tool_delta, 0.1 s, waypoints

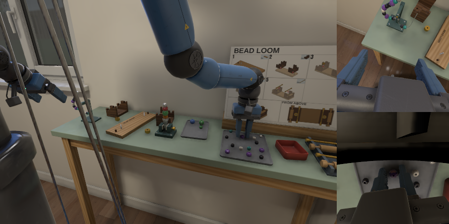R 290 354 633, -1 100 0, 99 1 -16, 25. L -446 189 637, 8 73 68, 99 0 -11, 94. Base. Camera 1197, -1 37 93, 100 2 0

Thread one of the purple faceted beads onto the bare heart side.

R500500504500500500500 L500500500500498500500 B500500500
